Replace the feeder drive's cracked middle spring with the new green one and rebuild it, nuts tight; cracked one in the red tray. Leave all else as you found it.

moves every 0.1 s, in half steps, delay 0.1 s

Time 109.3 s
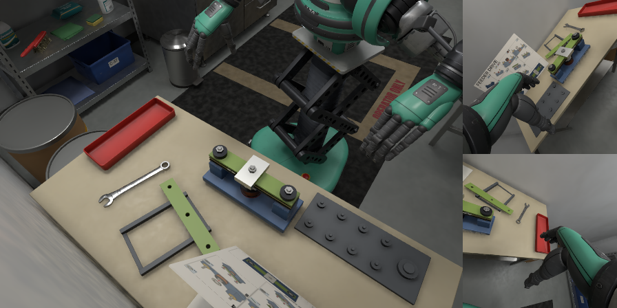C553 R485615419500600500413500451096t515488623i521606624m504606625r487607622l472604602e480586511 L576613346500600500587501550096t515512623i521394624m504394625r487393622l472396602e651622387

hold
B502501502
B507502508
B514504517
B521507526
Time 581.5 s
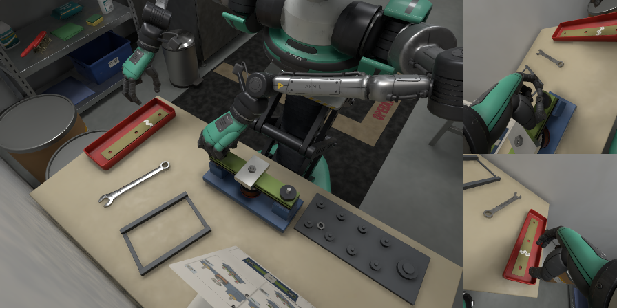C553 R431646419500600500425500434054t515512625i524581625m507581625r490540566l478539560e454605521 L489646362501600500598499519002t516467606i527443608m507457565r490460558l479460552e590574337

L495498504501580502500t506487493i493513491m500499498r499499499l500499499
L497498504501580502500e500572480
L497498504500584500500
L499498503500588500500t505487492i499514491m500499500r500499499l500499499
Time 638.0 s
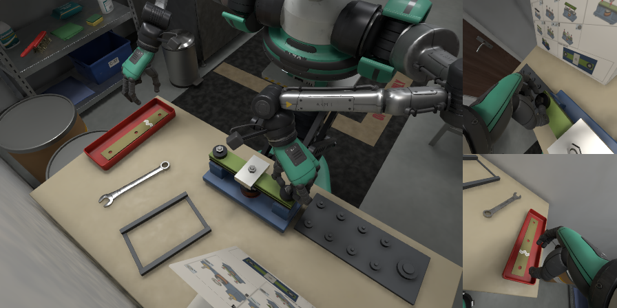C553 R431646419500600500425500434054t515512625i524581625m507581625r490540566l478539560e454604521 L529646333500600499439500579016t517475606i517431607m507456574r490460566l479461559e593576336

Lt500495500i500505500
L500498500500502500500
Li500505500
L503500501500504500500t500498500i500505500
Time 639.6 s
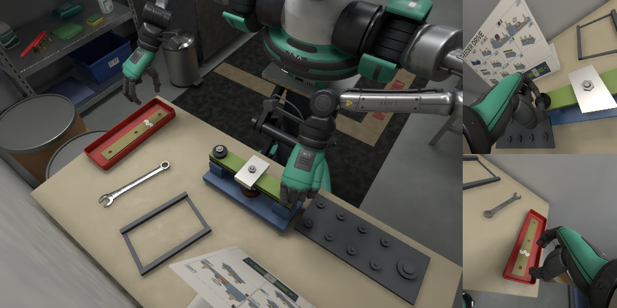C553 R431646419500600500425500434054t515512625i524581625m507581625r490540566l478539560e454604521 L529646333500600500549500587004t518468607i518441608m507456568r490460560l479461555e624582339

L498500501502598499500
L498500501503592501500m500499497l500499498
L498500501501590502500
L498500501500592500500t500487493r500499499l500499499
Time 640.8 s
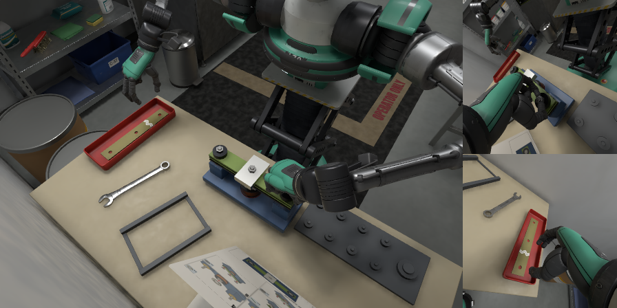C553 R431646419500600500425500434054t515512625i524581625m507581625r490540566l478539560e454604521 L528646333499600500540501409004t518468607i518441608m507455563r490458556l478458551e614593334

L498500501499618498500e398482495
L498498501499592498500
L498498501496548497500
hold
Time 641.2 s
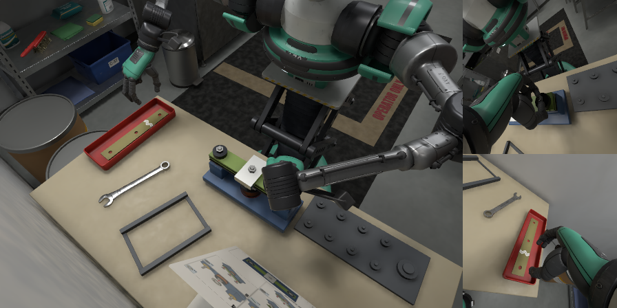C553 R431646419500600500425500434054t515512625i524581625m507581625r490540566l478539560e454603521 L528646334498600501465501406004t519467607i518441608m507455563r490458556l478458551e595591332

hold
hold
L497498499499498498500t500493497i502508496
L497498499499496498500t500500499i500501500
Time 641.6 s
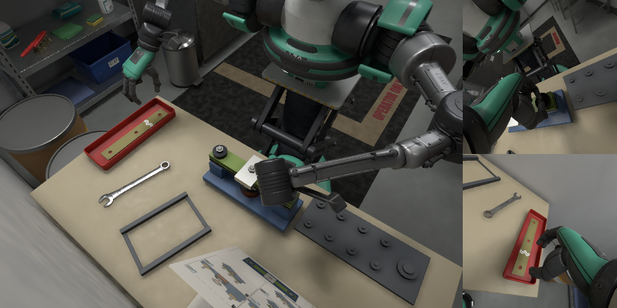C553 R431646419500600500425500434054t515512625i524581625m507581625r490540566l478539560e454604521 L528646334499600501459500409004t519468607i518441608m507455563r490458556l478458551e594591332

L499498498497494499500t500501500i500499500
L499498498496488497500t500502500i499498500
L499500498496450497500t500503500i500498499
L499500498499410498500t500503500i500498500e567502501
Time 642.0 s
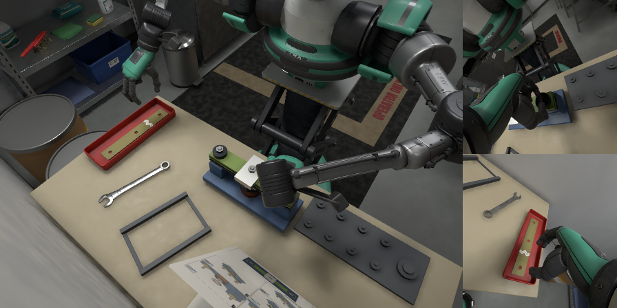C553 R431646419500600500425500434054t515512625i524581625m507581625r490540566l478539560e454604521 L528646334500600500467500406007t519469607i518438609m507455563r490458556l478458551e597592332

L503500496500388500500t499506500i499492499m500501504r500500503l500502503
L505498496500384500500t498504500m500502507r500501504l500501503e603496516
L503498496500384500500i499495500m500502508r501503504l500501503
L502498499498384501500i500499500m499500506r500501505l501502504
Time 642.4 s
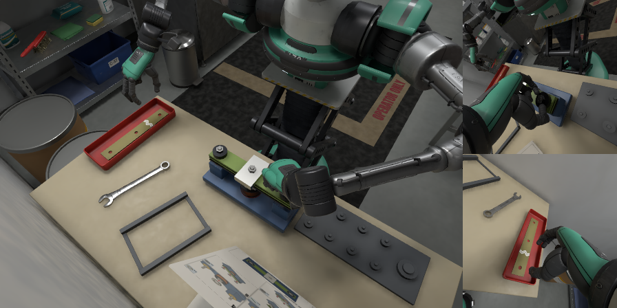C553 R431646419500600500425500434054t515512625i524581625m507581625r490540566l478539560e454603521 L528646333500600500544500410016t518475607i517431608m507457568r490459559l478459553e616591335

L504502498500384500500m499499504
L504500498500388500500m500499503r500500504l501501503e581496535
L502498499498396501500r500500502l501501502
L503498501498402501500m500500501r500500502l500500502
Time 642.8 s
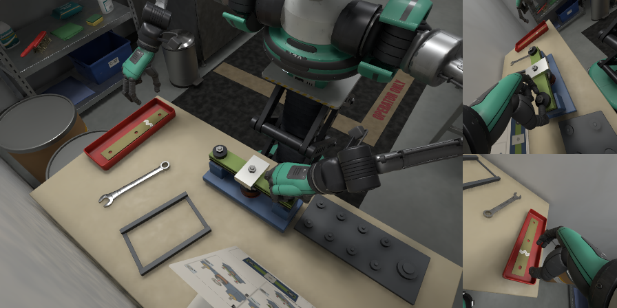C553 R431646419500600500425500434054t515512625i524581625m507581625r490540566l478539560e454603521 L528646332501600500595499470016t517475607i517431608m506456573r490460564l479461557e633591342

L503498501498406501500r500500502l500500502
L503500501500410500500
L501500502500410500500
L501500502500404500500
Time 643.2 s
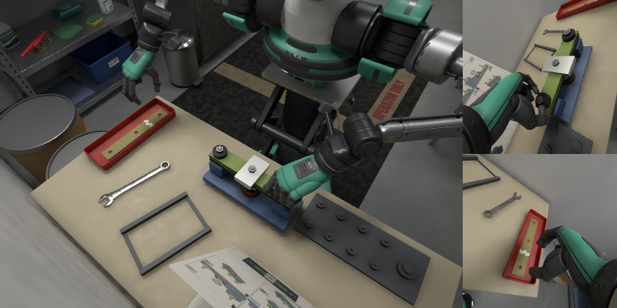C553 R431646419500600500425500434054t515512625i524581625m507581625r490540566l478539560e454603521 L529646332501600500596499528016t517475607i517431608m506456574r490460566l478461559e636592344

L501498502498394501500
L502500499497388499500
L500500500499384498500
L501500502499384498500e377462470
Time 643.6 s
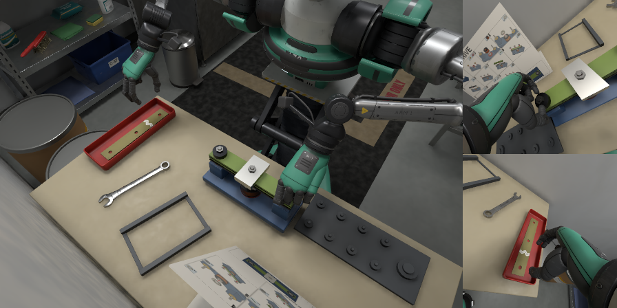C553 R431646419500600500425500434054t515512625i524581625m507581625r490540566l478539560e454603521 L529646333500600501543500590016t517475607i517431608m506456574r490460566l478461559e621587337

L502498504498382496500e374460478
L502498504498382496500e381468488
L500500504500384496500e388460502
L500500504501416497500e421458511
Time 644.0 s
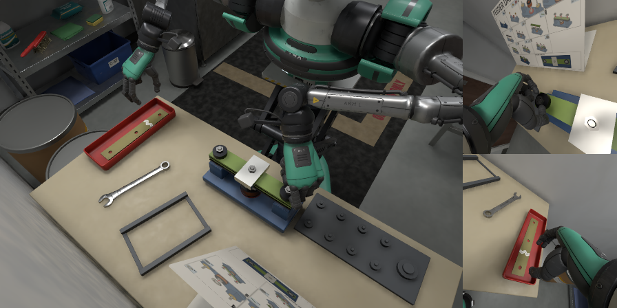C553 R431646419500600500425500434054t515512625i524581625m507581625r490540566l478539560e454603521 L530646333499600500472500596016t517475607i517431608m506456574r490460566l478461559e603582334

L501498502501460497500
L503498501501490497500
hold
hold
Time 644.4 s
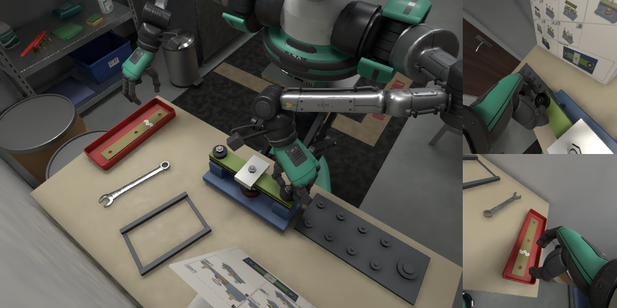C553 R431646419500600500425500434054t515512625i524581625m507581625r490540566l478539560e454604521 L529646333500600500438500579016t517475607i517431608m506456574r490460566l478461559e593576336

hold
L500500500500502500500t500496500i500504500
L500500500t500495500i500505500
L500500500500504500500i500505500
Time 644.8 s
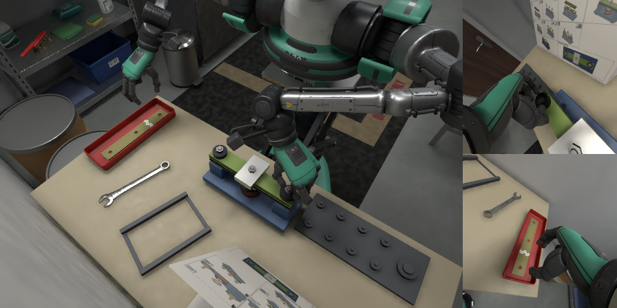C553 R431646419500600500425500434054t515512625i524581625m507581625r490540566l478539560e454604521 L530646333500600500439500579012t517472607i517434608m506457574r490460566l478461559e593576336

Li500505500
L500498500500502500500i500505500
L500498500500502500500t500499500i500505500
L500500500500504500500t500497500i500505500
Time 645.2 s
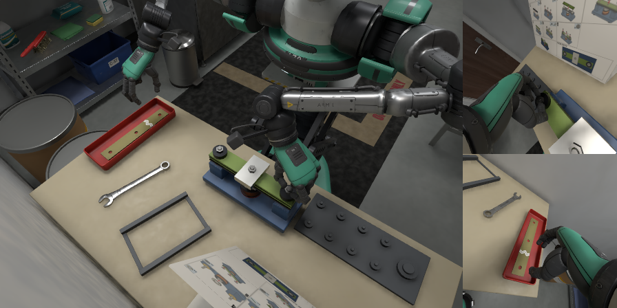C553 R431646419500600500425500434054t515512625i524581625m507581625r490540566l478539560e454604521 L529646333500600500440500580007t517470607i518439608m506457574r490460566l478461559e594576336

L500500500500512500500t500496500i500500499
L500500500500548500500t501499499i501503498
L499500498500588500500t501494496i502508495m500500498r500500498l501499498e572500502
L501500497501610502500t501489494i502513493m500500497r500500497
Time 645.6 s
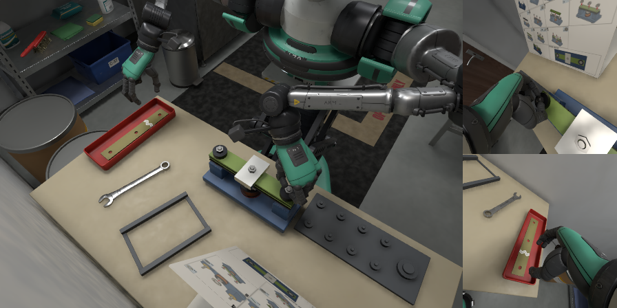C553 R431646419500600500425500434054t515512625i524581625m507581625r490540566l478539560e454604521 L529646333501600500470500595005t518468606i518440608m506457574r490460566l479461559e601576336

L501500497501616502500t501487494i502514493m500500497l501500497e620518514
L499500498500616500500t502486493i503514493m500500497r500500497l500500498
L499500498500616500500m500500497r500500497l500500498
L499500498500610500500m500500497r500500497l500500498e601544532
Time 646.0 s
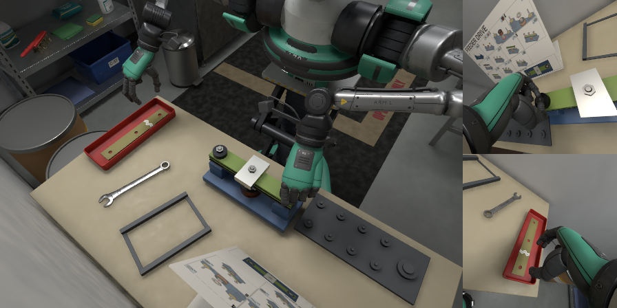C553 R431646419500600500425500434054t515512625i524581625m507581625r490540566l478539560e454604521 L529646333501600500551499586004t517468606i521441608m506456569r490460562l479460556e625583340

L497500499501604502500m500500497r500500497l501499498
L498500501500598500500
L498500501500594500500m500500497r500499497l500499498
L496498500500590500500
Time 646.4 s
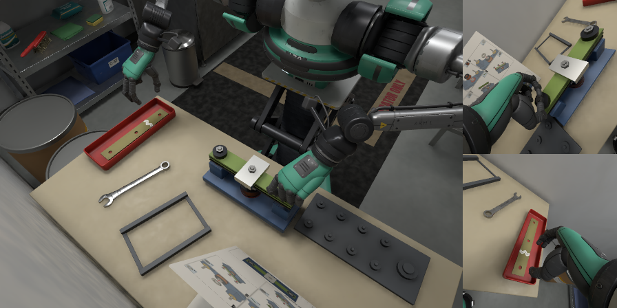C553 R431646419500600500425500434054t515512625i524581625m507581625r490540566l478539560e454604521 L529646333501600500595499532003t517467606i523441608m506456566r490460559l479459554e636589344

L496498500501590502500i498513492m500500497r500499498l500500498
L496498502501590502500
L496500502500596500500t503487493m500499498r500499499l500499498
L496500502500606500500
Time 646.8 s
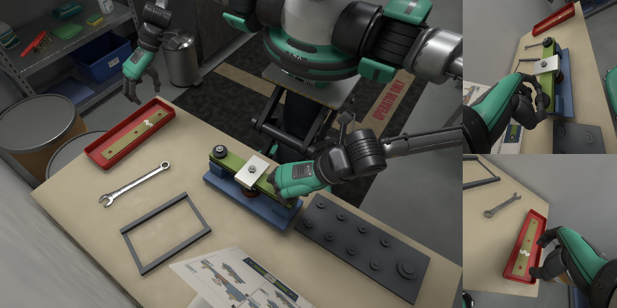C553 R431646419500600500425500434054t515512625i524581625m507581625r490540566l478539560e454604521 L529646332501600500595499468003t517467606i523441608m506456563r490459557l479459552e631590341

L497498504500614500500
L497498504502618499500t503487493m500499500r499499499
L500498504502618499500
L500498504502618499500e395496479
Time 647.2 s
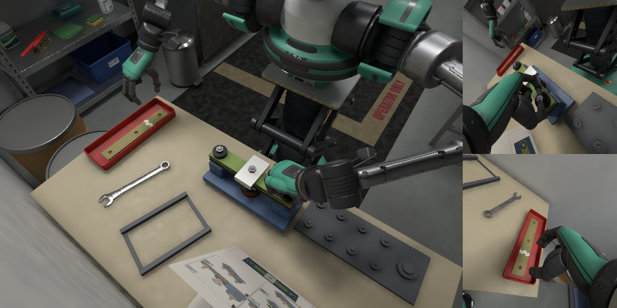C553 R431646419500600500425500434054t515512625i524581625m507581625r490540566l478539560e454604521 L528646333500600500541500409004t518467606i524441608m506455563r490458556l478458551e613591334

L500498504500618500500
L500498504500618500500e400490494
L501498502499592498500
L500498500498548496500
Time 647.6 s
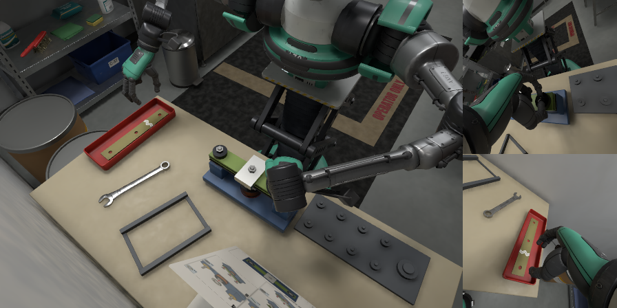C553 R431646419500600500425500434054t515512625i524581625m507581625r490540566l478539560e454603521 L528646334498600501470500405004t519467606i524441608m506455563r490458556l478458551e598591332

hold
hold
Lt503487493i497514491r500499500
L500498500499498498500t502493497i498509495
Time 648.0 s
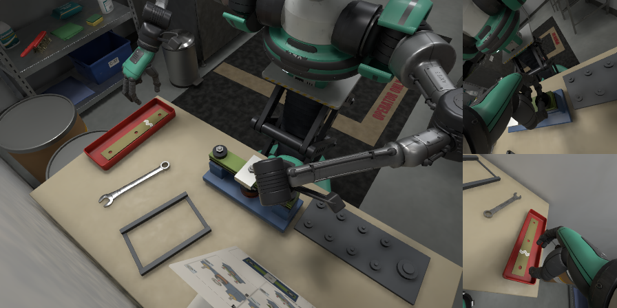C553 R431646419500600500425500434054t515512625i524581625m507581625r490540566l478539560e454603521 L528646334499600500459500409004t519467606i524441608m506455563r490458556l478458551e593590332

L500498500500496500500t501500500i499500500r500501500
L502498499500494500500t500501500i499499500r500501500
Lt500502500i500499500
L500500500499472498500t500503500i501499499
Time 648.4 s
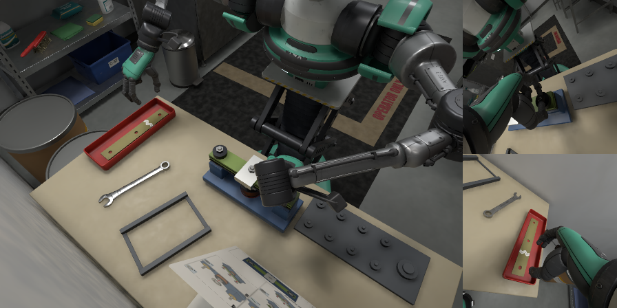C553 R431646419500600500425500434054t515512625i524581625m507581625r490540566l478539560e454603521 L528646334499600500462500408006t519468607i524439609m506455563r490458556l478458551e594590332

L499500498499428498500t500503500i500497499m500500501
L501500497498396501500t499508500i498491499m500501505r500502503l500501501e586504504
L503500496498384501500t498505500i496492500m500500506r500501506l500502505
L503500496500382500500i495495500m500500506r500501505l500502504e604496519
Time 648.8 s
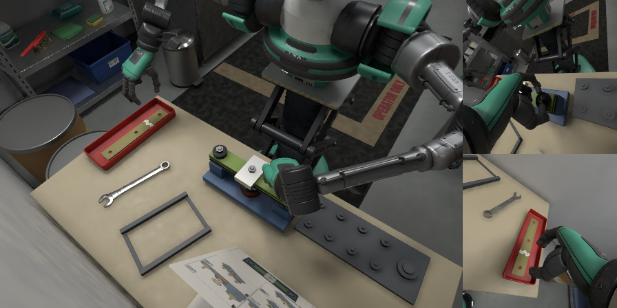C553 R431646419500600500425500434054t515512625i524581625m507581625r490540566l478539560e454604521 L528647333500600499524499403016t518475607i522432608m506455567r490460559l478459552e608591333

L503498496501382502500i495499500m500500506l501501506
L502498499499384503500m500501505r500500502
L502500499499388503500m500501504r500500502l501500504
L504500498499394503500t500499499r500500502l500500502e571498533
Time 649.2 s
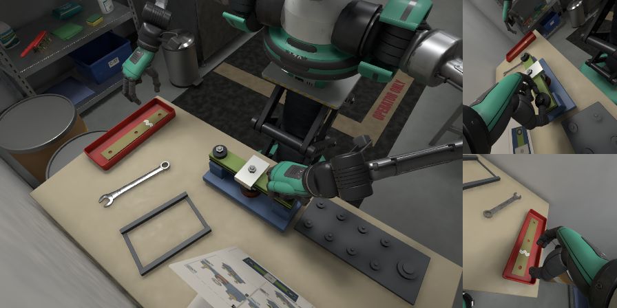C553 R431646419500600500425500434054t515512625i524581625m507581625r490540566l478539560e454603521 L528646333501600499583499444017t517475607i518431608m506456573r490460563l479461558e624591337

L504498498501402502500r500500502
L503498501500408500500r500500502
L501500502500410500500r500500502
L501500502500410500500
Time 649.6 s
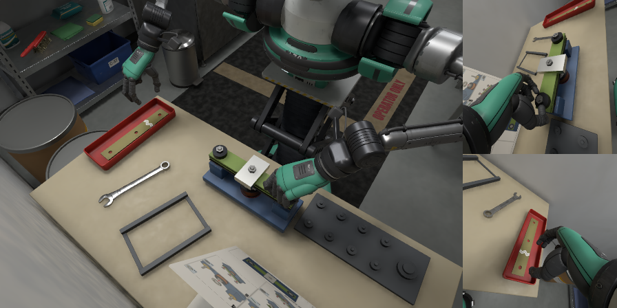C553 R431646419500600500425500434054t515512625i524581625m507581625r490540566l478539560e454603521 L529646332501600500599499510016t517475606i517431608m506456574r490460565l478461559e635591343

L502500499500408500500
L502498499497402499500
L500498500497396499500e437472470
L501500502499390498500e412462464
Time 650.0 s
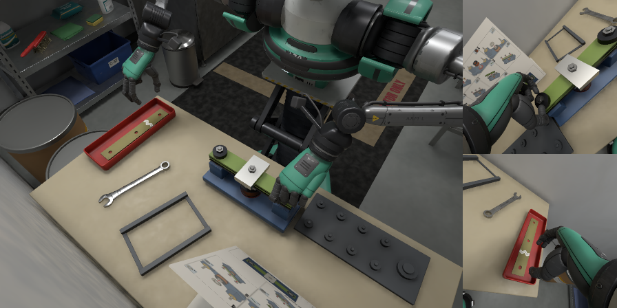C553 R431646419500600500425500434054t515512625i524581625m507581625r490540566l478539560e454603521 L529646333500600500564500577016t517474606i517431608m506456574r490460566l478461559e630588341

L501500502499384498500
L501498502499382498500e378462471
L501500502499382498500
L501500502498384496500e381474492
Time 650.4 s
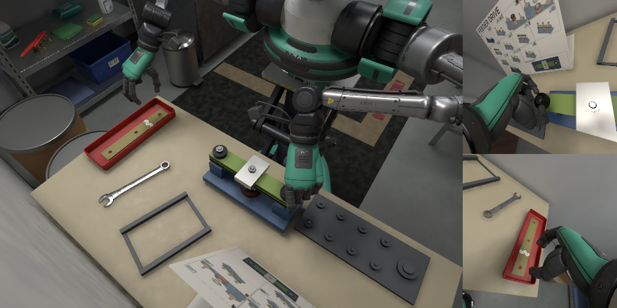C553 R431647419500600500425500434054t515512625i524581625m507581625r490540566l478539560e454603521 L530646333499600501497499600016t517474606i517431608m506456574r490460566l478461559e613582336

L500500504500392496500e393452508
L500498504500430496500
L502496504499470498500
hold
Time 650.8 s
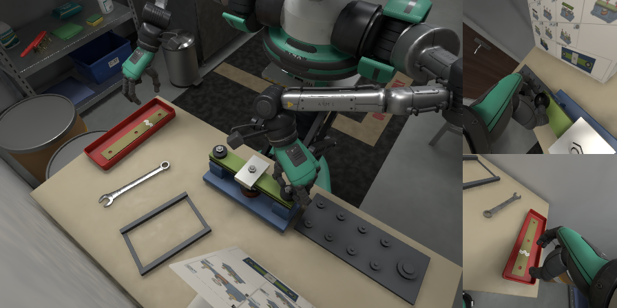C553 R431647419500600500425500434054t515512625i524581625m507581625r490540566l478539560e454603521 L529646334500600500439500579016t517474606i517431608m506456574r490460566l478461559e593576336

L502500499
Lt500498501i500503500
Lt500496501i500505500
Lt500496500i500505500
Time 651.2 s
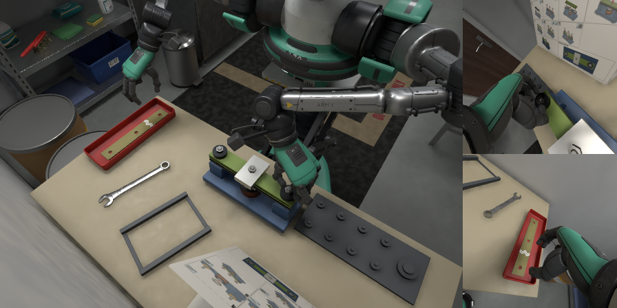C553 R431646419500600500425500434054t515512625i524581625m507581625r490540566l478539560e454603521 L530646333500600500438500579014t517474606i517432608m506456574r490460566l478461559e593576336

L500500500502502499500t500497500i500505500
Li501505500
Lt501498500i501505500
Lt501498500i501505500
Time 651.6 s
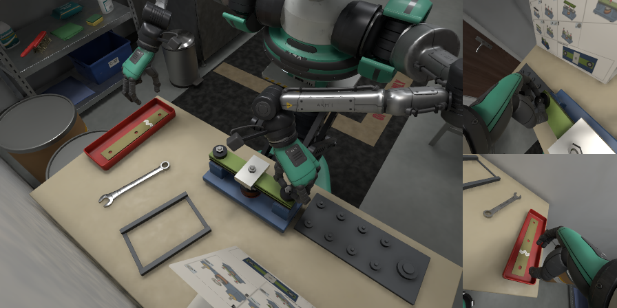C553 R431646419500600500425500434054t515512625i524581625m507581625r490540566l478539560e454603521 L530646333500600501439500579007t517470607i518438608m506456574r490460566l478461559e593576336

L500498500498502501500t500499500i500501500
Lt500493496i501508495m500500499r500500499l501500499
Lt502485491i503515490m500500497r500500497l501500497
L500500500502508499500t503479487i505521485
